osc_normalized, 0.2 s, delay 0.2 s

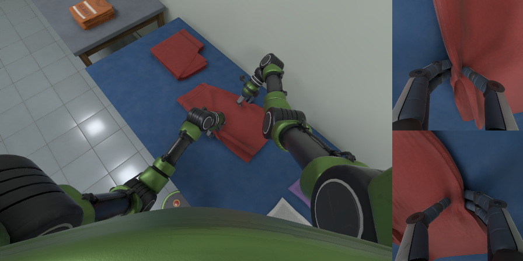R 617 -249 798, -4 5 -100, 55 -84 -6, 25, tips 0 -22 145, 12 19 147, -12 21 147. L 457 -90 798, 5 -8 -100, 53 -84 9, 17, tips 0 16 146, 12 -18 147, -12 -18 147. Base. Head 0 66. Camera 92 0 1626, 40 0 -91, 0 -100 0

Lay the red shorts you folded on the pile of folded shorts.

[-0.011, 0.015, 0.001, 0.005, 0.005, 0.000, 0.81, 0.000, 0.018, -0.002, 0.000, -0.016, 0.000, 0.000, -0.013, 0.000, 0.001, 0.000, 0.002, 0.000, 0.000, 0.000, 1.00, 0.000, -0.022, -0.004, 0.000, 0.017, -0.004, 0.000, 0.006, 0.001, 0.000, 0.000, 0.000, 0.000, 0.000]
